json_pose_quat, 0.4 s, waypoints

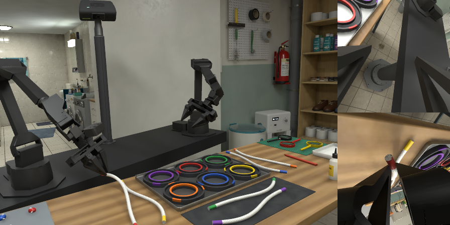R 327 -327 59, 50 36 -79, -32 92 22, 8. L 315 96 145, -23 -77 -60, -95 3 32, 66. Camera 1037 -723 372, -71 69 -16, 70 71 -4
{"right": {"position": [0.327, -0.327, 0.059], "rotation": [0.285, -0.121, 0.938, 0.155], "gripper": 0.008}, "left": {"position": [0.315, 0.096, 0.145], "rotation": [0.406, 0.670, -0.592, 0.189], "gripper": 0.066}}

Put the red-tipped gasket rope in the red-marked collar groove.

{"right": {"position": [0.370, -0.332, 0.208], "rotation": [0.294, 0.038, 0.942, 0.157], "gripper": 0.000}, "left": {"position": [0.315, 0.096, 0.144]}}
